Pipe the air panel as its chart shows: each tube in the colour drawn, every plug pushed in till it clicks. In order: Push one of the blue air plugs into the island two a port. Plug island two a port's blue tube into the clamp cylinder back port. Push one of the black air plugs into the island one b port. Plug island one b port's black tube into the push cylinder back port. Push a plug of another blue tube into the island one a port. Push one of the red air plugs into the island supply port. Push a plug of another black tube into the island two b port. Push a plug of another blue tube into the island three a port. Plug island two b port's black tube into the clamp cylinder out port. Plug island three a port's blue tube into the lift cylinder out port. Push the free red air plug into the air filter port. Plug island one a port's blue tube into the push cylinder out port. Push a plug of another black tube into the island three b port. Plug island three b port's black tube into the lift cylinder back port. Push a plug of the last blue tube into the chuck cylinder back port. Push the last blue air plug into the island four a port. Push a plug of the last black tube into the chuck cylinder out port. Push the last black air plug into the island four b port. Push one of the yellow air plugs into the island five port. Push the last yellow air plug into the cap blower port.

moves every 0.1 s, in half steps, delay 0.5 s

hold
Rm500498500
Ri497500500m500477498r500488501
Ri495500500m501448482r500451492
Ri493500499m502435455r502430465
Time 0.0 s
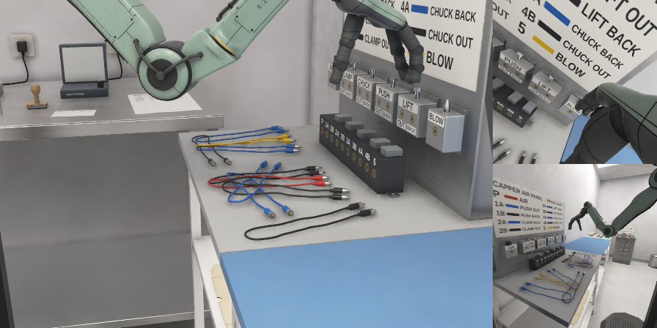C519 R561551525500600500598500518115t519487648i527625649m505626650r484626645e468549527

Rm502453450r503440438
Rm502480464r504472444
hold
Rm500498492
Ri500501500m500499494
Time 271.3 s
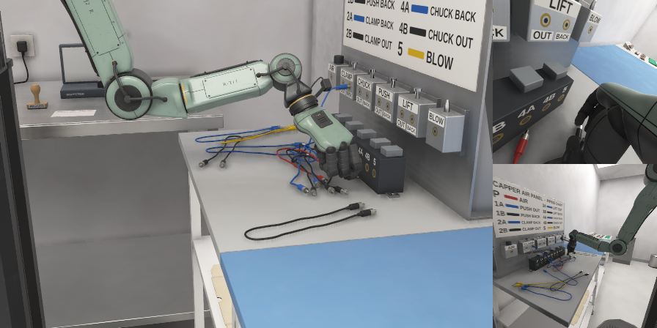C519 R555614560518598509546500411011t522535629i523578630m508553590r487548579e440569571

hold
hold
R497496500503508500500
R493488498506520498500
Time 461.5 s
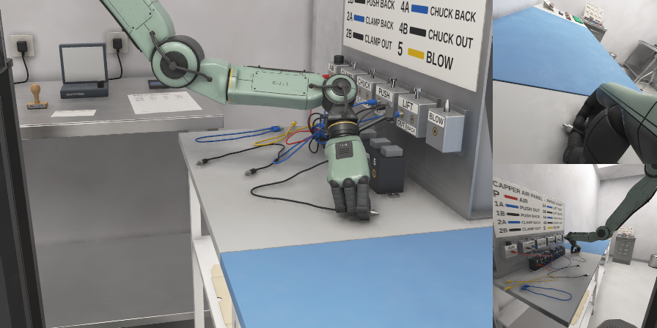C519 R562622523523597496476501403000t523540627i525568629m508552585r487549576e468550564

Ri501494498m500501497r500501497
hold
R500496500t501508497i501492496m500501499r500501498
R498474504503496500500t502515493i503486492m500500501r500501500
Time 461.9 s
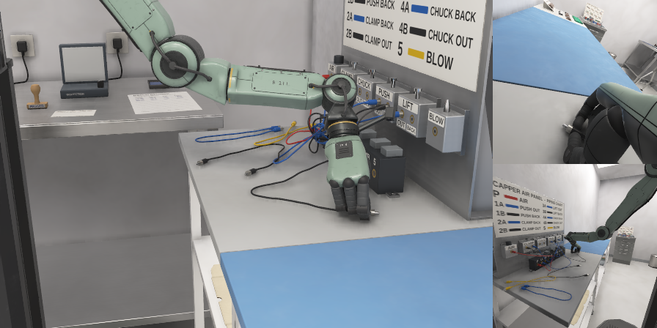C519 R562622522523597496476501403000t522541627i525567630m508552580r487549572e468550564

R498448510506492498500t503518490i504483489
R493430516509488498500t503514493i503487492m500501499r500501499
R492420522514482499500t503516493i503485492
R493416529517478499500t503518492i503483490
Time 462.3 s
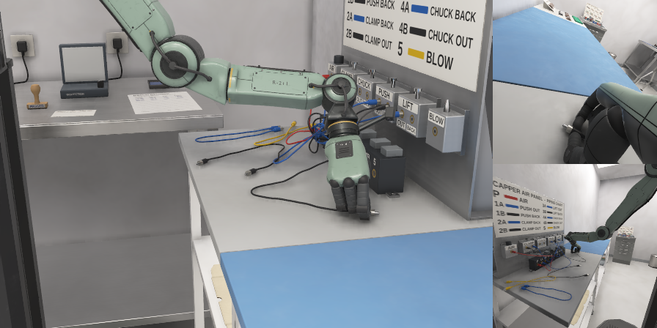C519 R562622523523597496476501403000t522541628i525567630m508553576r487550569e468550564

R496416534518476501500t504520490i504481488
R507418541518476501500t504522488i504479486
R518420545520476502500
R529428549520478502500
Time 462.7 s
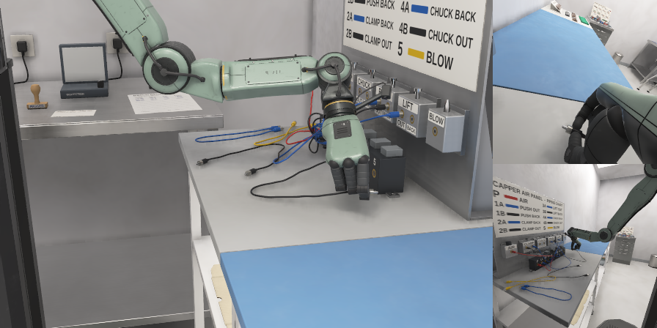C519 R561610526524597503484507402000t522542627i525566630m508554576r487552568e463553564

R537440550517480502500
R546460548514484502500
R551482541510488502500t505519490i504482488
R551500531506492501500t504518491i503483489
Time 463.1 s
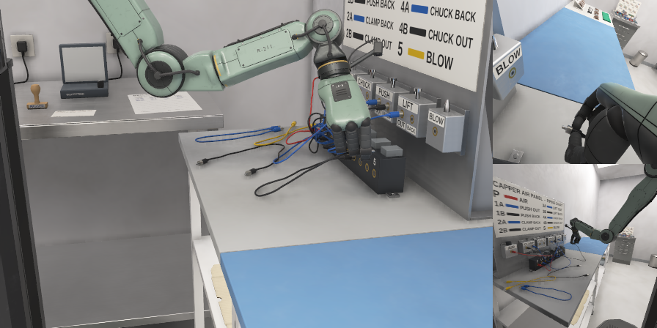C519 R561591534522596520501520402000t521542628i525566631m508554575r487552567e461555563

R547510524t505520489i504481487
R537512514t505522488i505480486
R529510507
R518506503
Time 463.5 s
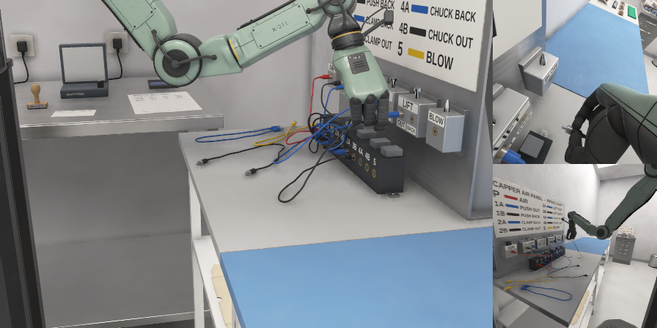C519 R569580546517593533514531406000t521542628i525566631m508554575r487552567e470549563

R506502501500500500500t504520489i504481487
Rt504517491i503484490
Rt504513494i503488493m500500498r500501498
Rt503510495i501490494m500500499r500501499
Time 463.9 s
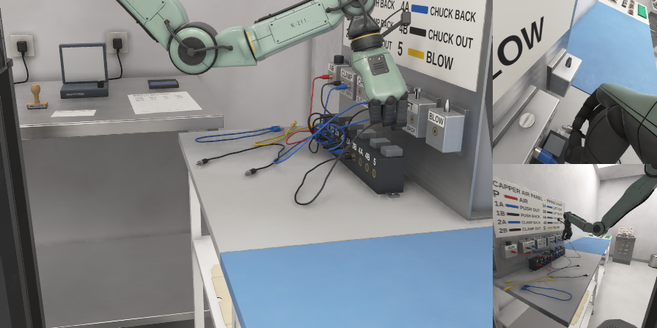C519 R579582550515592535516533407000t521542628i525566631m508554575r487552567e477543564

Ri499490494
Rt503510495m500500501
R500500500502504499500
R501502502500512497500
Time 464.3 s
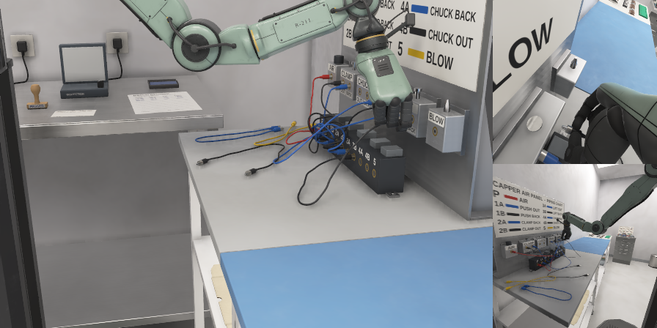C519 R580583551515592535516533407000t522542628i526566631m508554575r487552567e479542564

R501502502500520497500
R500502503500522497500r500499501
R500502503500516497500
hold
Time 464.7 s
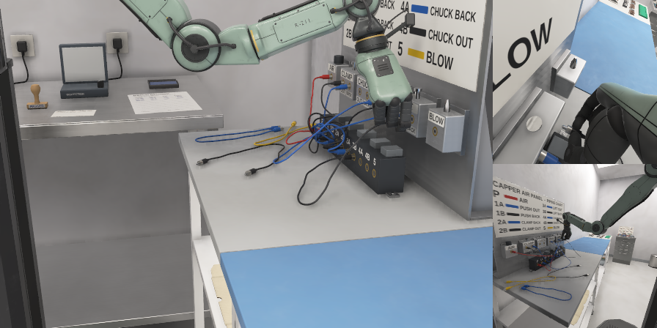C519 R580583551516592535516533407000t522542628i525566631m508554575r487553566e479542564

hold
hold
R503498500500494500500
R507494499498488501500
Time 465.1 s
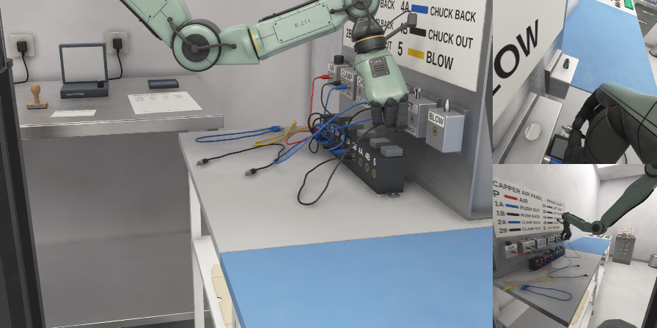C519 R581583551523592533504533406000t522542628i525566631m508554575r487552567e479542565

R510494500500486503500
R511496501500488503500
R511498501500492500500
R510498502
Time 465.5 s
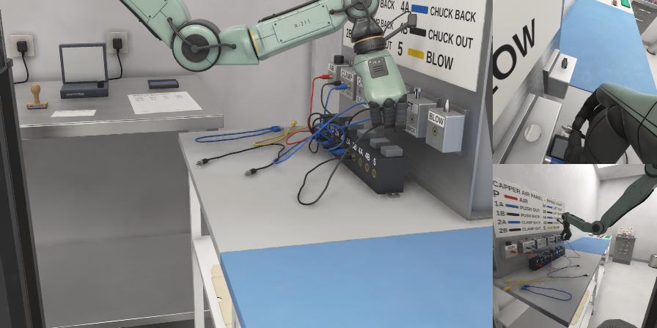C519 R581583551523591533503533406000t522542628i525566631m508554575r487552567e479542565

R508496501
R508496501500500500500
Rt504513494i502488493
Rt505515493i503486492
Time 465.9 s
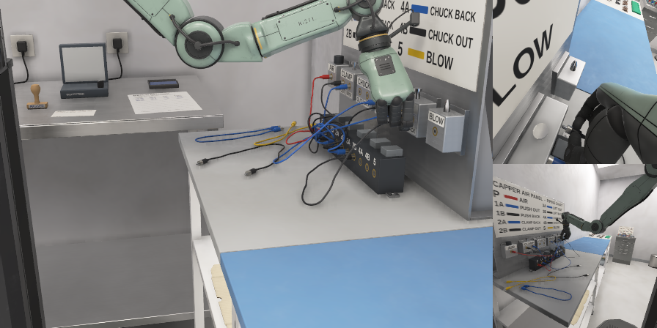C519 R583582551519592534511533406000t522542628i525566631m508554575r487552567e480540565

Rt505517491i504484490
Rt505519490i504482488
Rt506522488i505480486
R506498501
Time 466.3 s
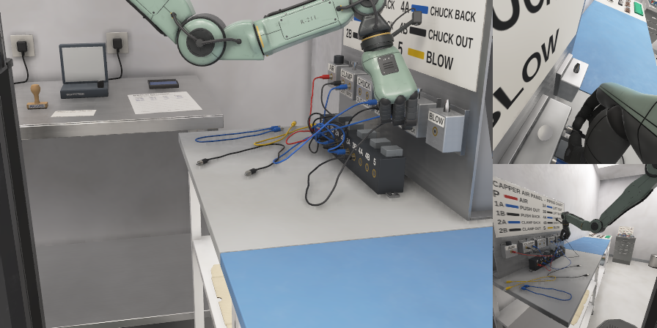C519 R584582551519592535512533406000t521542628i525566631m508554575r487552567e482539565

hold
R510498502
R514496502
R515496503
R518498503
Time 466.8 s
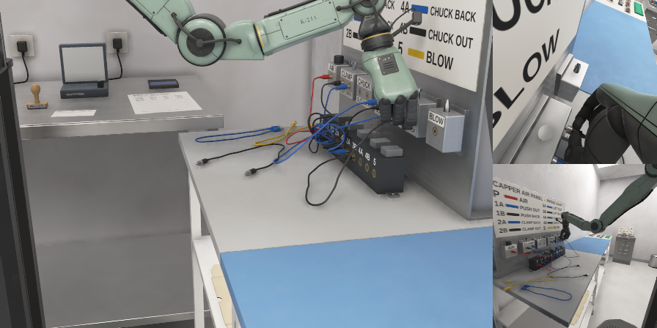C519 R584582551519592535512533406000t522542628i525566630m508554575r487552567e482539565

R521498504
R522498505
R521498504
R524496504t505522488
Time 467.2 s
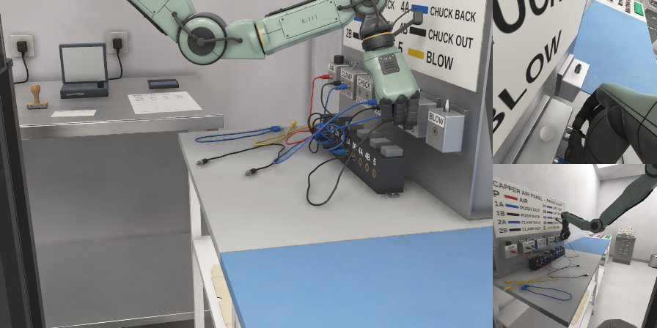C519 R584582551518592535512533406000t521542628i525566630m508554575r487552567e482538565

R525496506
hold
hold
R521498504
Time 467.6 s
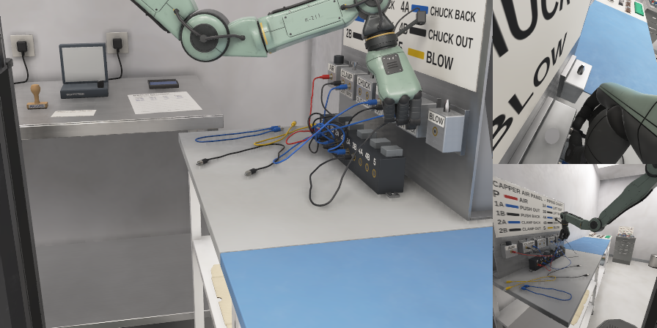C519 R586582552518592535512533406000t521543628i525566630m508554575r487552567e484537565

hold
R515498503
R506498501t507520489i505480487
R503498500t503510495i502490494
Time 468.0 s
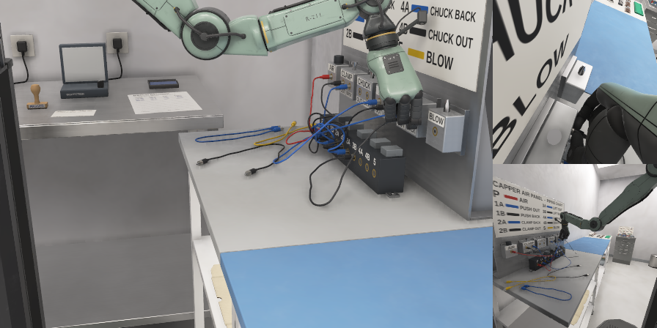C519 R586582552519592535512533406000t518543628i525566631m508554575r487552567e484536565

Rt499500500i500499500
R504498502i500501500
Rt500499500
Ri500500499
Rt501498499i500501499
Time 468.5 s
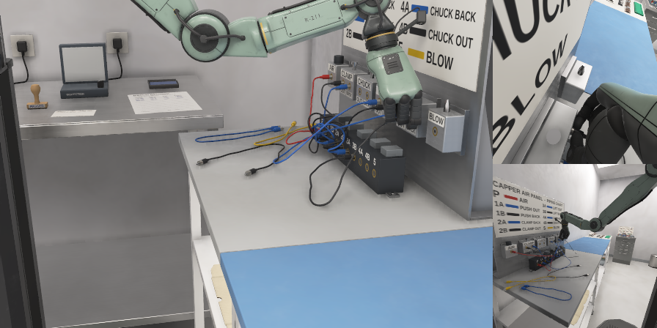C519 R586582552519592535512533406000t519543628i525566631m508554575r487552567e484537565

Rt501495499i499505499m500500501r500499501
Rt503493500i499509499m500499506r500498506
Rt503496501m500499507
Rt503499501i500503500m500500507r500500508
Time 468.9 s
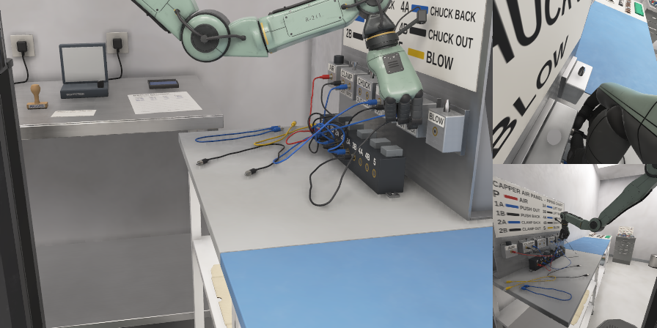C519 R587581552519592535512533406001t518541628i524568631m508554575r487552567e484537565

Rt502502501m499500507r500499506
Ri500499501m499499506r500499506
Rm500499505
Rm500500502
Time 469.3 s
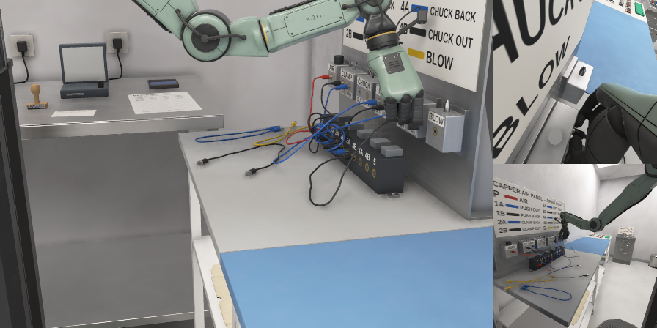C519 R587581552519592535512533406010t520536627i524575630m508554579r487550571e484537565

Rt500499500i500501500m500500502
R494490499
R486476498
R463472496500498500500
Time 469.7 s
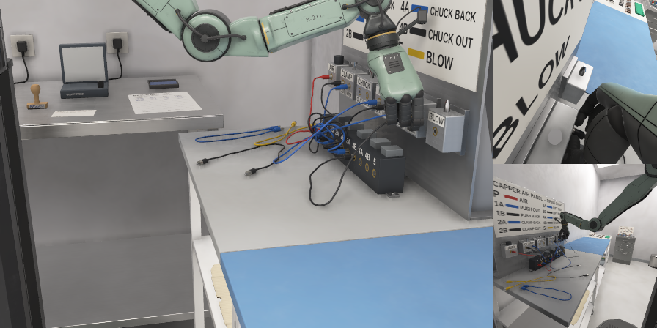C519 R587581552519592535512533406009t522537628i524576631m508553587r487549579e484537565

R438478493
R414488492498498501500
R399496496498496501500
R396506512498494501500
R401512531498492501500
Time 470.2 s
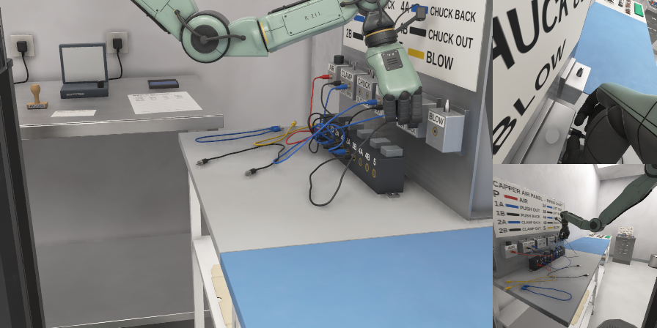C519 R585579552519592535512533406010t522536629i524577631m508552590r487549579e483538565

R406516550498490501500
R412520566496488501500
R418522574496486501500
R419522578496486501500
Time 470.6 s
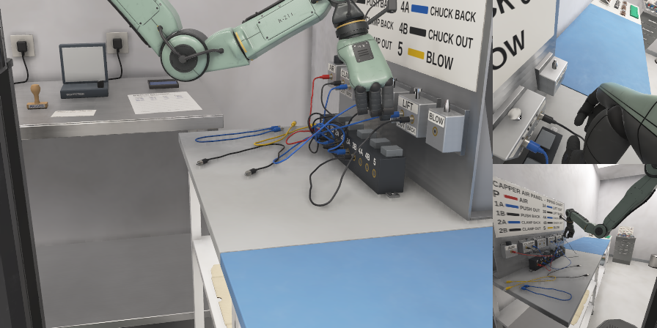C519 R568576550519592534514532406010t522536629i524577631m508552590r487549579e470549565

R424522581496486501500
R435522588496484501500
R448522595494480499500
R458522601496480498500
